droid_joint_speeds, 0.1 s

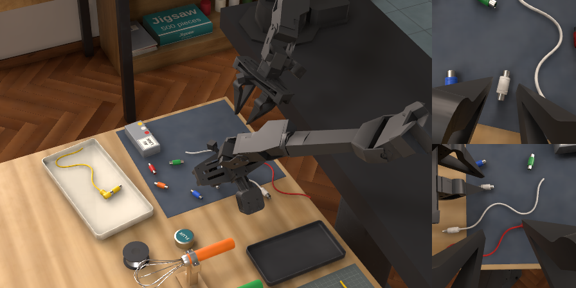R joints 62 17 103 -26 48 -120, 328 -100 892, 40 6 -92, 28 -96 6, 36. L joints 50 51 67 27 39 128, 414 -42 785, 5 -51 -86, -99 -11 1, 24. Camera 855 951 1876, -30 -68 -67, -93 38 3

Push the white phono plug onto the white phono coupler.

[0.00, 0.00, 0.00, 0.00, 0.00, 0.00, 0.45, 0.01, 0.06, -0.03, 0.03, -0.04, -0.02, 0.64]
